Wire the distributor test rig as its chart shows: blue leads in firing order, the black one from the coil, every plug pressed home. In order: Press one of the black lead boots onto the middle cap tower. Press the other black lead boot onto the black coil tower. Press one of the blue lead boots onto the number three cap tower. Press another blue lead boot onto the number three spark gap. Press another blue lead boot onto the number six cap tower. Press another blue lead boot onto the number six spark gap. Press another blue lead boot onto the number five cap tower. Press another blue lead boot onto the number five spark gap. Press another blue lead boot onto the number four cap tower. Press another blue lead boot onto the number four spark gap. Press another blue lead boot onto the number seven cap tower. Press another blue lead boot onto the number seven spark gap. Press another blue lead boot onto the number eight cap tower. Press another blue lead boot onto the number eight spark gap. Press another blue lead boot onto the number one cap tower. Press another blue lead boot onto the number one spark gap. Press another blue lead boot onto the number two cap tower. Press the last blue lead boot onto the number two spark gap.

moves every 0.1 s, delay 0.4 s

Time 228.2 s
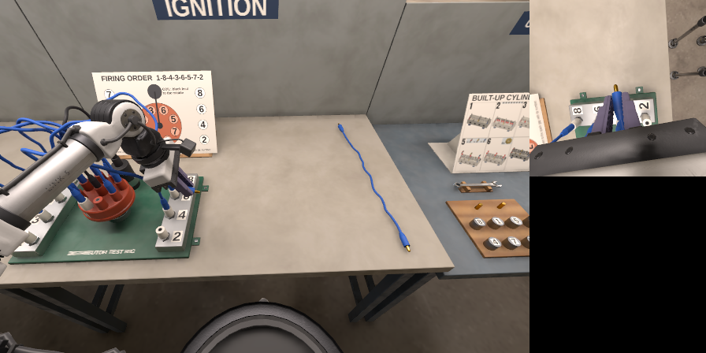C547 R453613344529595509508507401016e410569253 E498547

R451486476504520508500e507478470
R449489478504519509500e506488473
R446493480505517509500e504501477
R443496483506516509500e503507480
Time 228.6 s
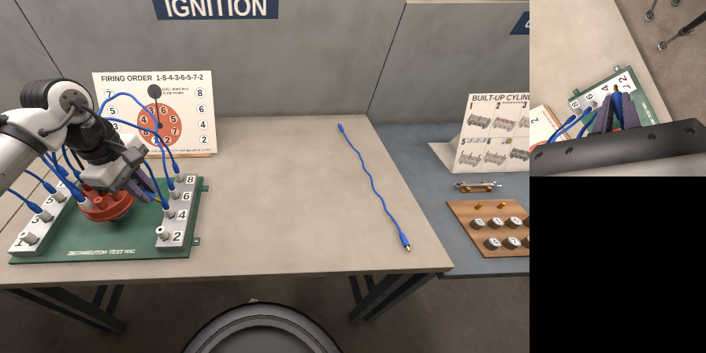C547 R436602331521598504472509405016e410566242 E498547

R441499485506515509500e503508481
R440502487507514509500e502511485
R440504489507514509500e502513486
R442506491508515509500e501514490
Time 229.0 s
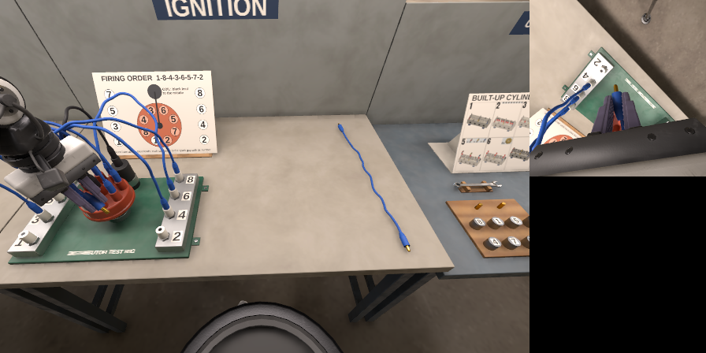C547 R415597321510599506446511417016e413562230 E498547

R445507492509515509500e501515491
R448509494510516509500e500518494
R452511497510517509500e500519495
R456512499510517508500e498527500
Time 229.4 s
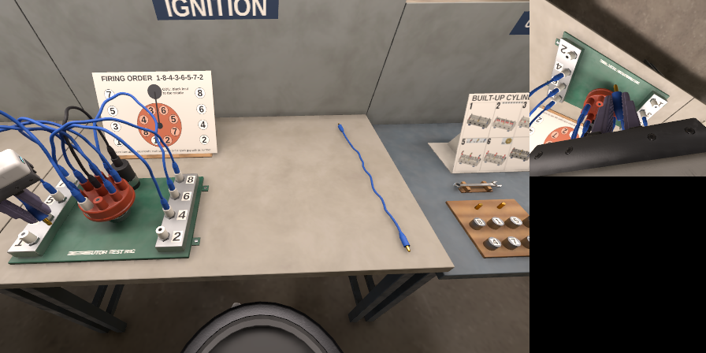C547 R390597316500599516428511431016e414566224 E498547

R461514501511517507500e499529503
R467518504511518506500e499527505
R473517507511519506500
R478520508511520506500
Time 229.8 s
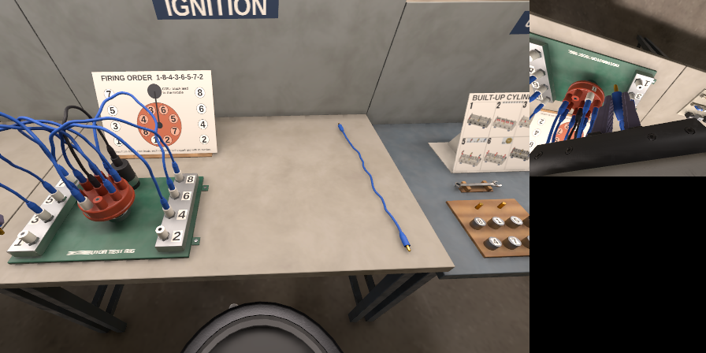C547 R368601313493595530413509452015e414573221 E498547

R482520510512520505500
R485521511512519503500
R487521512511519502500
R488522513510518502500
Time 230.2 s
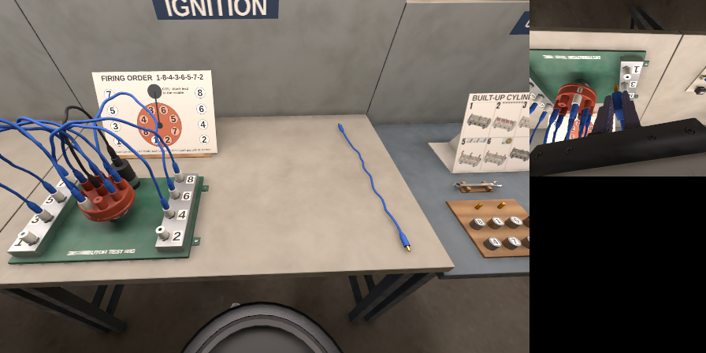C547 R354607314495589546403506477015e413584223 E498547

R492522517508514502500
R496521521506510501500
R500519521504506500500e499504520
R502518518
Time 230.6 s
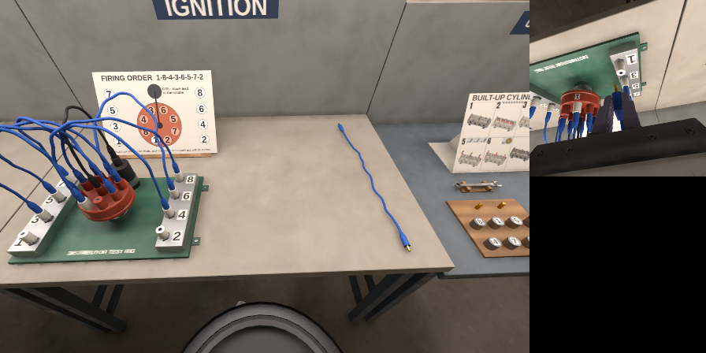C547 R347615319506580560400503506015e412592230 E498547

R503514511
R502510506
hold
R500501501
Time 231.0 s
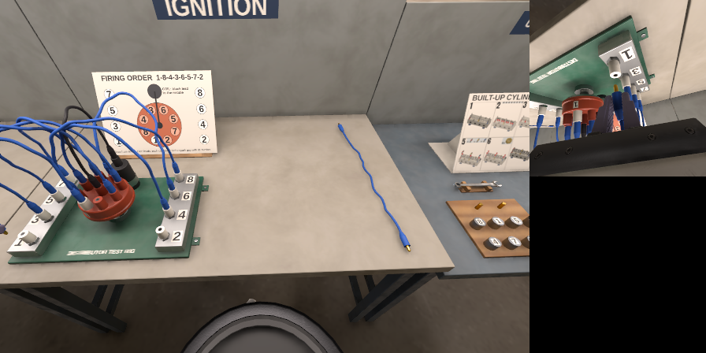C547 R345625326516574565403500523015e412595241 E498547

R500500500
hold
hold
R500501500501500500500
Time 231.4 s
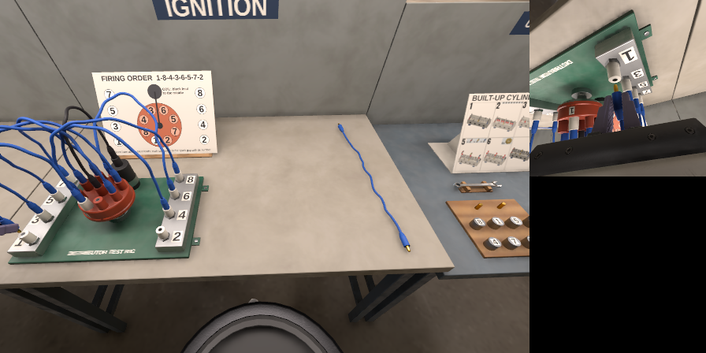C547 R345629330516574566403500523015e412597243 E498547

R500503500503500500500
R500504500503500500500
R500505500
R500506501
R500506501
R500506500
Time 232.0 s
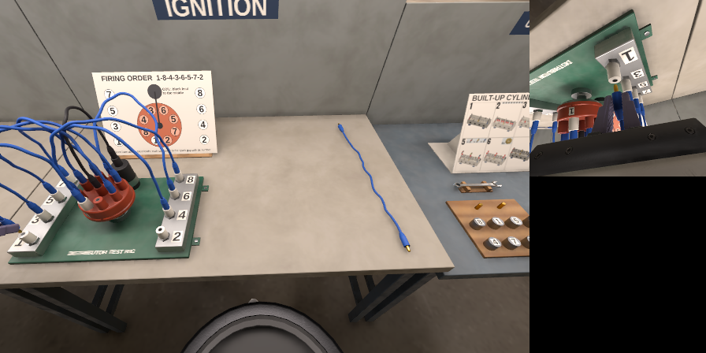C547 R345630330516573567403500523015e412598242 E498547

R500506500
R500507500
R500508501
R500509501
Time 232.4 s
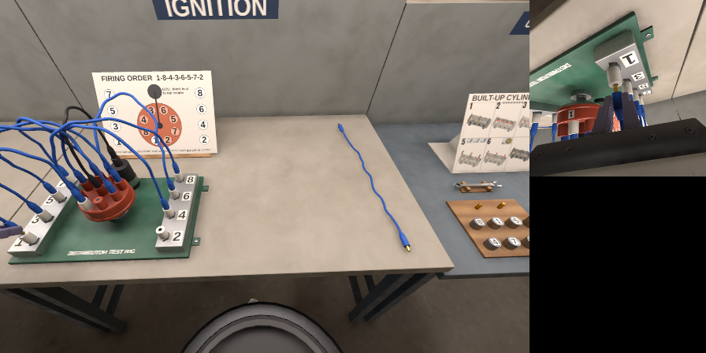C547 R345632330516572568403500523015e413600242 E498547

R501509501
R501510501
R500512501
R500513501
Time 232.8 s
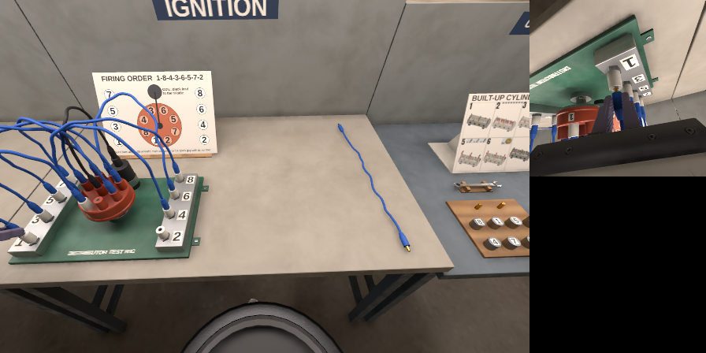C547 R345634330515571568403499523015e413601243 E498547

R501515501
hold
hold
hold
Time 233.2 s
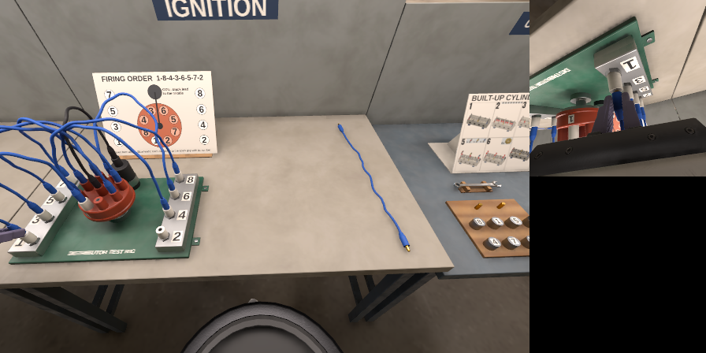C547 R345635330515571569403499523015e413602243 E498547

R500506500
R500502499498500500513
R500500499
hold
hold
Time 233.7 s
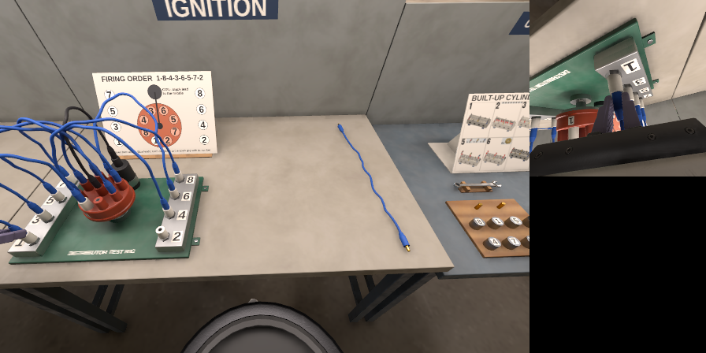C547 R345636330515571569403499523015e413603243 E498547

hold
hold
R500499499
R499495493e499495494
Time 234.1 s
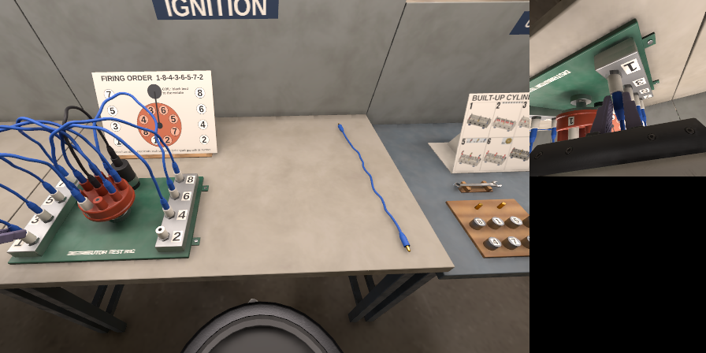C547 R345636329515572568403499523025e413602242 E498547

R497489484
R498483473498500500500
R504479466495501500500
R521483465488502500500
R540491469482502500500e506493462
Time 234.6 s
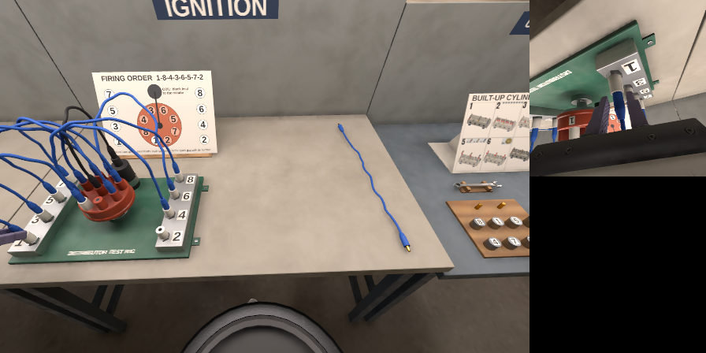C547 R345635328515572568403499523028e413602241 E498547

R554497480480502500500e508493463
R560500491481501501500e507494471
R564501500483501502500e506496479
R566502504484500503500e504494485
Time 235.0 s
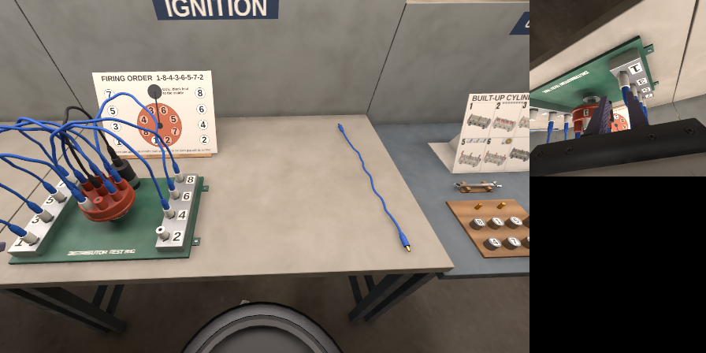C547 R348627316516577562403501524028e414599231 E498547

R566501506485500503500e501492493
R566501507486499502500e498490500
R566501508486499502500e495487507
R567501510486499503500e492485515
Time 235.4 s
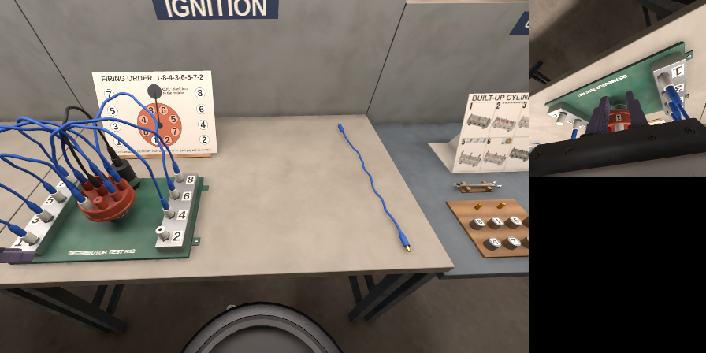C547 R372627310514591539403505524028e417597218 E498547

R567500511487499503500e490484522
R566500511487499503500e488470528
R566500511487499502500e488465537
R567500511487499502500e488469546
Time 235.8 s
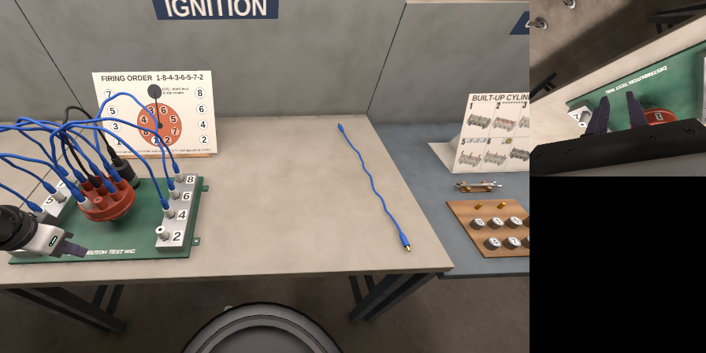C547 R399627312509598519403505522028e416592217 E498547

R567500512487498502500e492462555
R566501511487498502500e496468562
R566499512488498502500e501476568
R566499512488498502500
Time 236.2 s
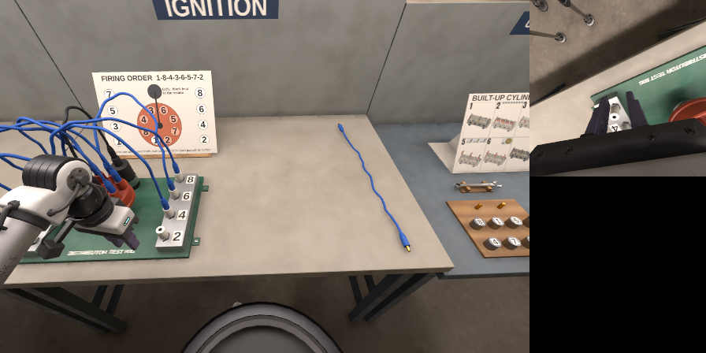C547 R427628316504600500402504519028e412582228 E498547

R565499512488498502500e513484574
R566500512488498502500e522476575
R566500512488498502500e529482575
R566499512489498502500e534494572
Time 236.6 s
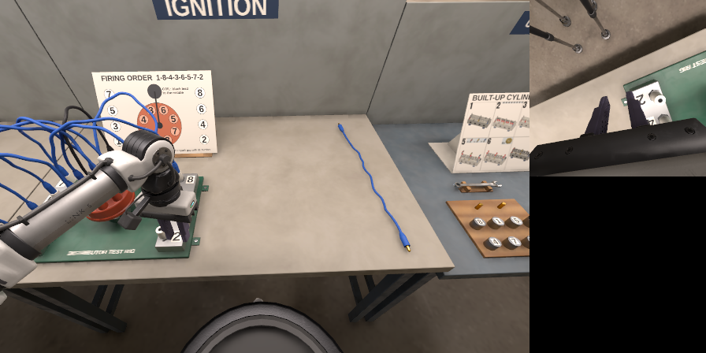C547 R455627321500598482401503516028e410569252 E498547

R566500512489498501500e538502567
R566501512489498501500
R566501512490498501500
R566501512490497501500
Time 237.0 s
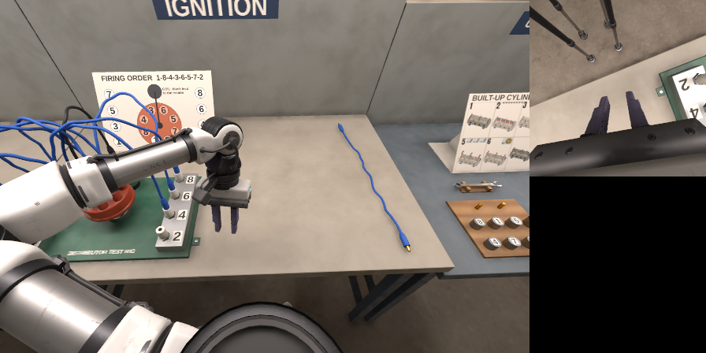C547 R482627325497593464401501513028e419561284 E498547

R565501512491497501500e553510546
R565501512491498501500e557509541
R566502512492498501500e558511535
R566503512492497500500e559517530
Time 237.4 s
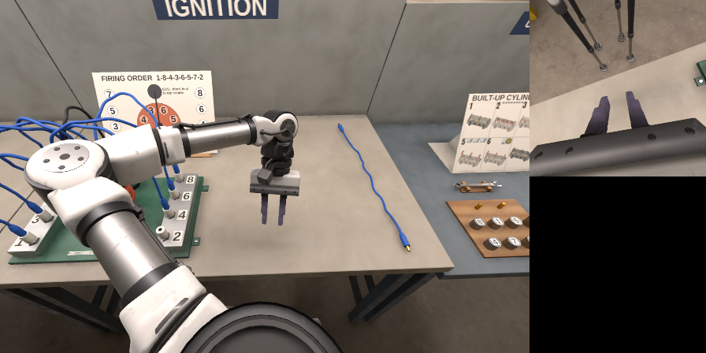C547 R513627330495585448400500509028e443565316 E498547

R566504512493497500500e560515524
R566505512495498499500e561515519
R566508512497498499500e563513514
R566510513498498499500e564513509
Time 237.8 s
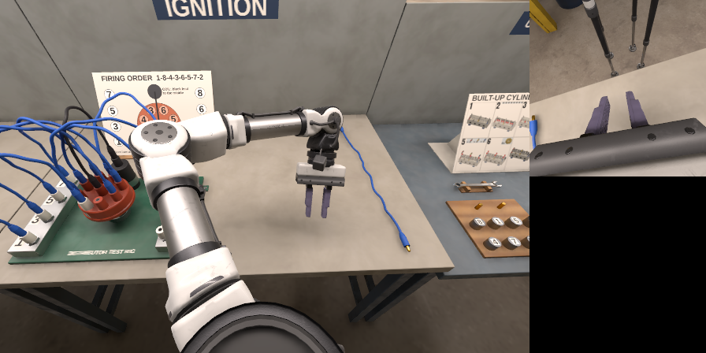C547 R538627334495579438400499506028e461568329 E498547

R565513512500498499500e566513504
R563515511501498498500
R555518509501498498500
R546519507501498499500
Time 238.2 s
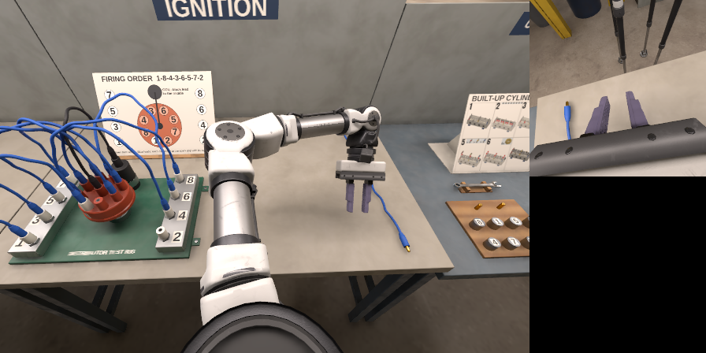C547 R565630339497573431400499503028e488575337 E498547

R533520503
R521520501501499499500
R510516501e511505496
R504511500
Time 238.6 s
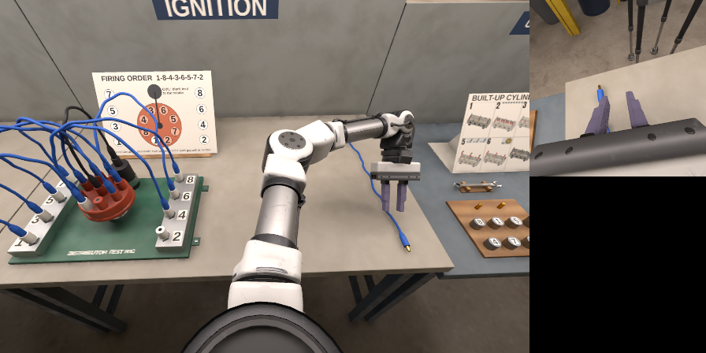C547 R591636343499572431400500501028e515581337 E498547

R501505500
hold
hold
hold
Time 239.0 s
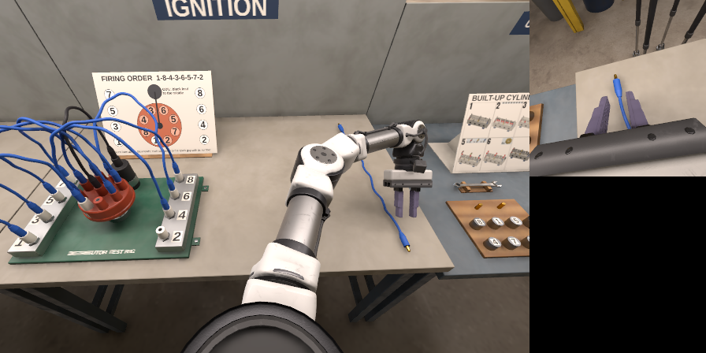C547 R602644343501572431400500500028e528586333 E498547

R500503494498499500500
R500508486496499500500
R499514480494499500500
R499516477493499500500
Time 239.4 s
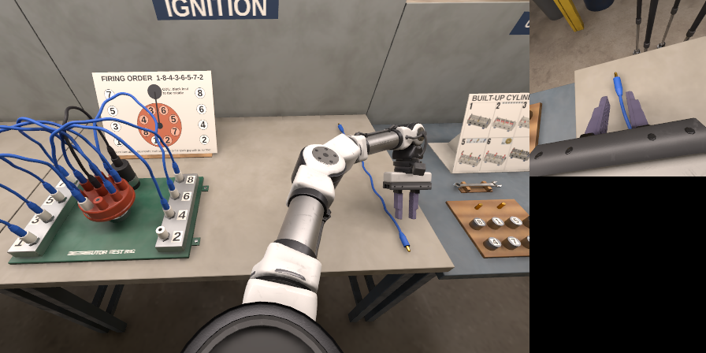C547 R602645343501573431400501499028e528586333 E498547

R500516479494499500500
R501515483496500500500
R500513489
R500512495
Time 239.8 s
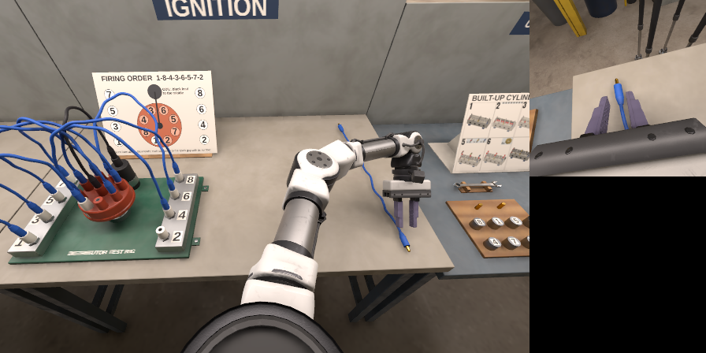C547 R602649337502568427400500498028e526589333 E498547

R500508499
R500505499
R500503500
Re500496500
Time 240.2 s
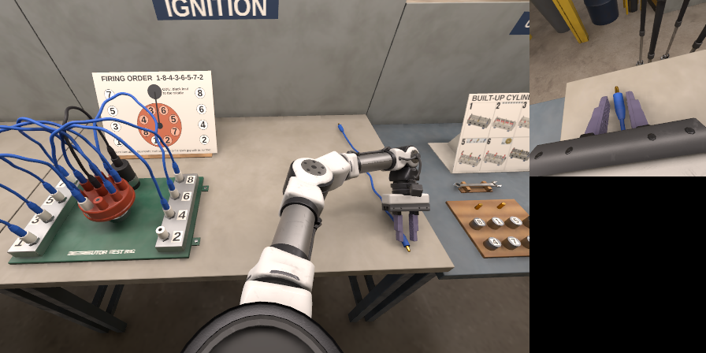C547 R602655330502564424400500498028e524595333 E498547

hold
R500500500500500500472
hold
hold
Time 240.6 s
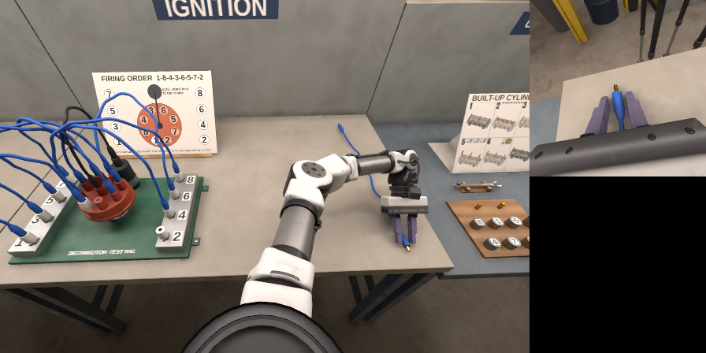C547 R602657330502564424400500498028e524597333 E498547

hold
hold
hold
hold
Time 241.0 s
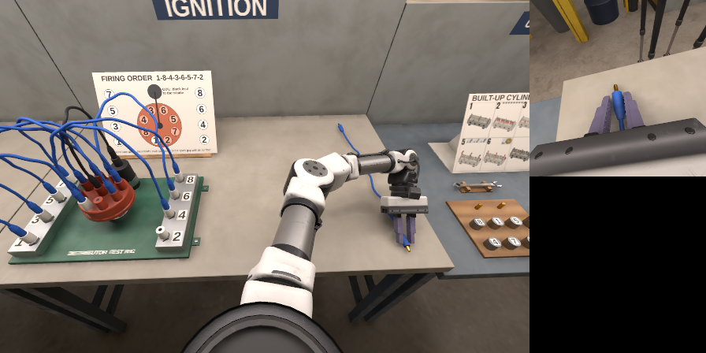C547 R602657330502564423400501498017e524596333 E498547

hold
R500491500
R499480500
R496468500501499500500
R491462499502499500500
R478460498506498500500e460471510
R464461497509496501500e443463509
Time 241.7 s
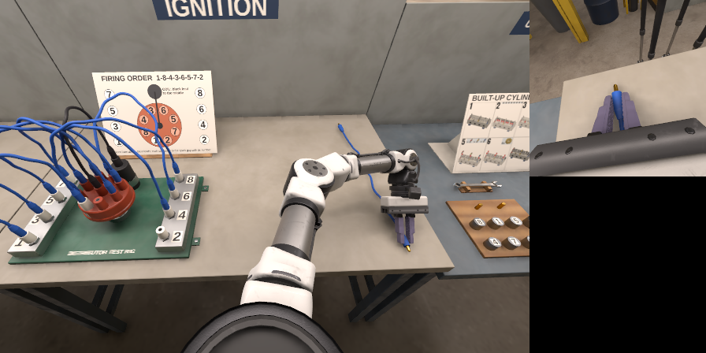C547 R602656330502564423400500498015e524595333 E498547

R453462497512494501500
R448464496513494502500e432458498
R445466495514495502500e434458491
R443468495514495503500e436459484
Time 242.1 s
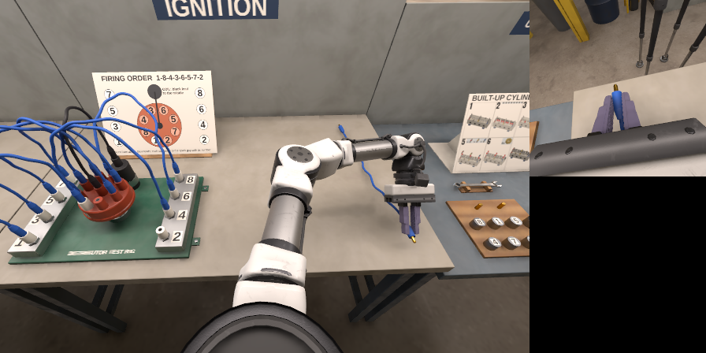C547 R597641330503568427400501496015e514586336 E498547

R441472494513494503500e436461477
R439476494513493503500e438462470
R437479493513494504500e440466464
R436481493513494504500e441473459
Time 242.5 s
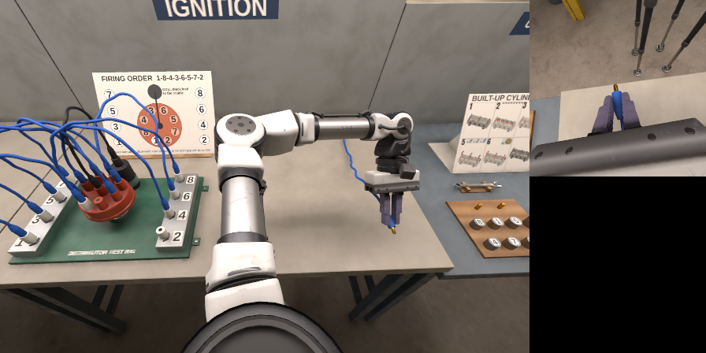C547 R577626328507581441401500488015e486569336 E498547

R436484492513494504500e441488456
R435486492513493505500e443494451
R435487492513493505500e448491444
R434488492512493505500e453488437
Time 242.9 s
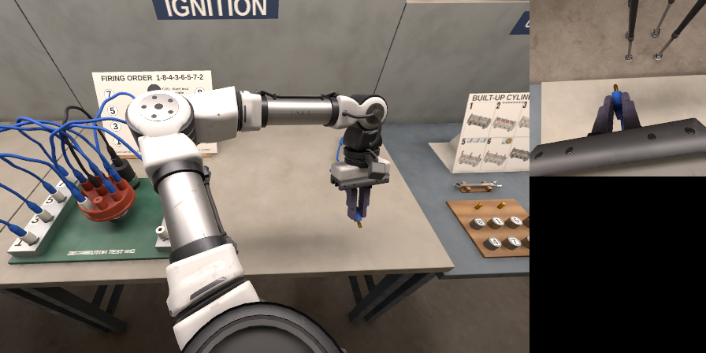C547 R551615326509591459402500479015e460553325 E498547

R434489491512494505500
R433490492512493506500
R433491492512493506500
R433492492511493506500e475506424
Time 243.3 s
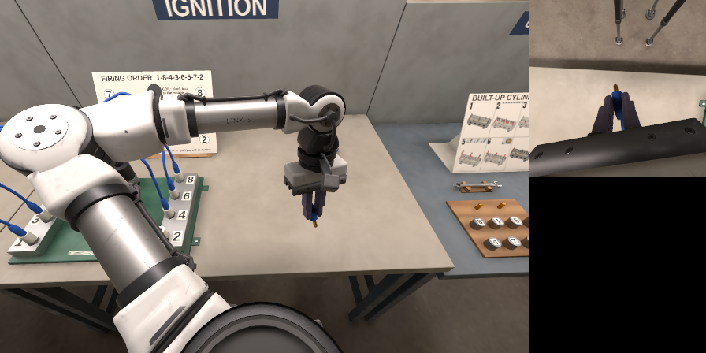C547 R525609323506597478405499469015e436549304 E498547

R432493493511493507500e481509423
R432493495512493507500e488513424
R431493497512494507500e494518428
R430493499512494508500e499520434
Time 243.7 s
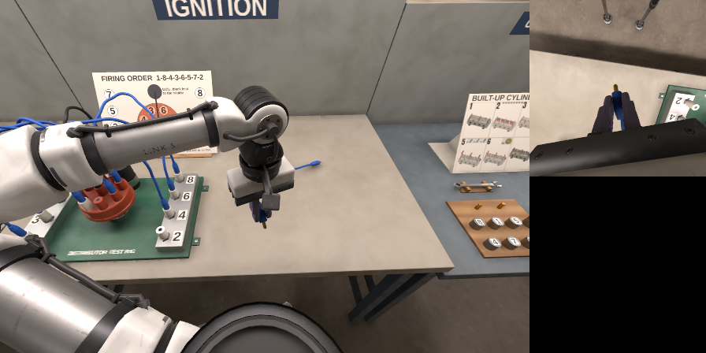C547 R497605319501600496409499460015e419548274 E498547

R430495501512493508500e503522442
R430496504513493509500e506521449
R430498509513493509500e506522460
R431500514513494509500e505523470
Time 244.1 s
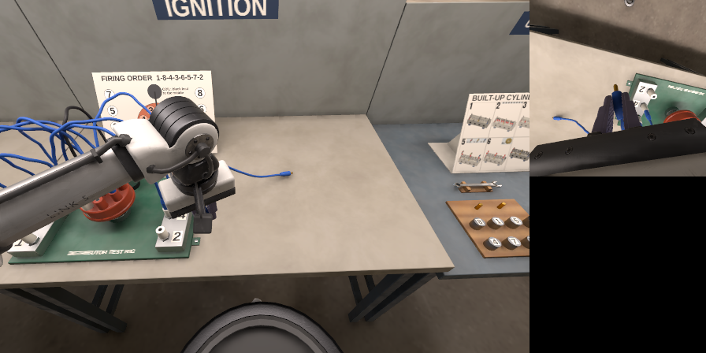C547 R469602317492599513413499451015e413553243 E498547

R433503522513495509500e503521485
R436506529513495510500e499521494
R439509534513495510500e497520505
R442511536512496509500e495521509
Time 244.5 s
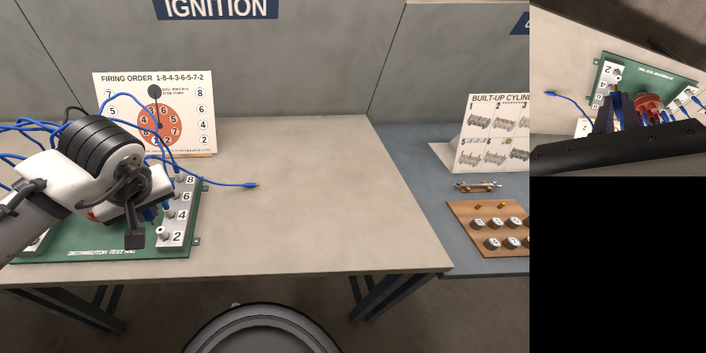C547 R440601319478593529418499443015e415563222 E498547

R450513533509497507500e494520515
R460514530506498505500e494515517
R473518523
R482519517502499501500
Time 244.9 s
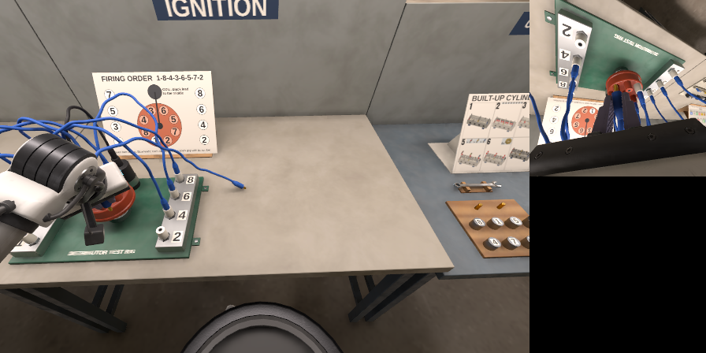C547 R413603330465583542423499437015e415571218 E498547

R490514511
R496510506
R499505502
hold
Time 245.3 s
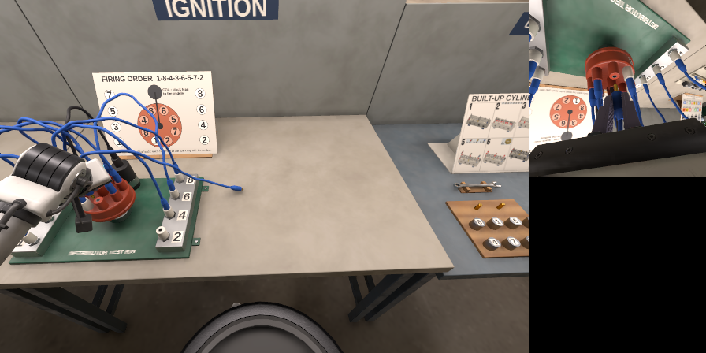C547 R396609342457577548425500434015e413578225 E498547

hold
hold
hold
hold
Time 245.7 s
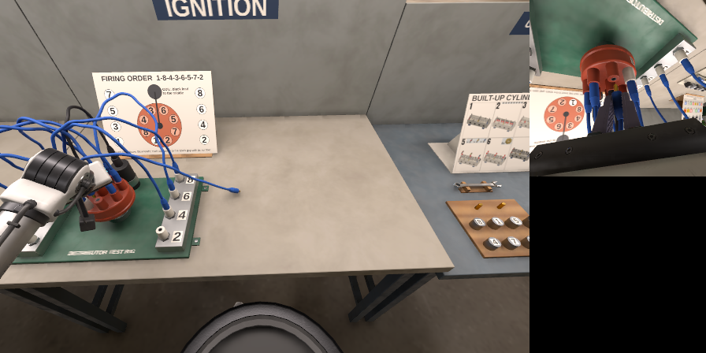C547 R394613345457576549425500434015e412581227 E498547

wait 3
R499501501
R499503502501500500500
R499505502
R499506501
R500506500
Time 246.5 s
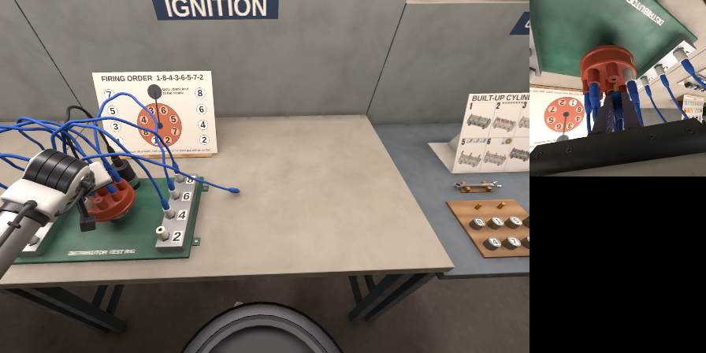C547 R394614345457576549425500434015e412581227 E498547

R500506500
R500506500
R500506500
R500506500e500499499
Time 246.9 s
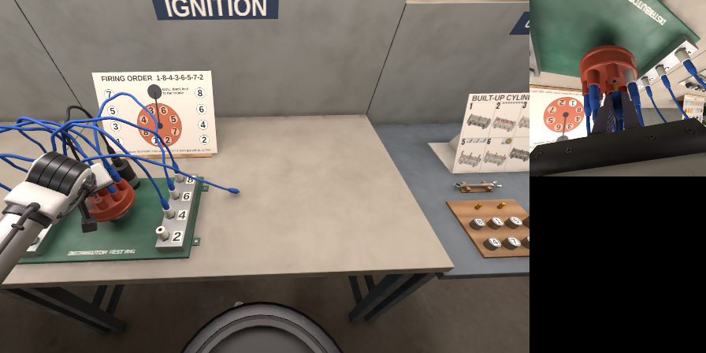C547 R393616346457575550425501434015e412583227 E498547

R499507500
R499508500
R499509501500500500500
R499508501
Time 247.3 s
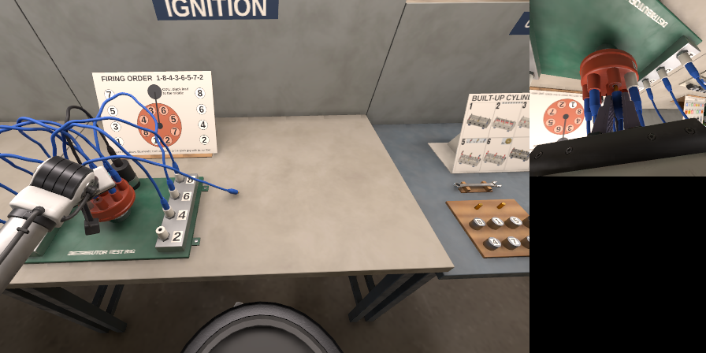C547 R394618346457575550425501434015e412583227 E498547

R499510501
R499512501
R498514501
R498513501
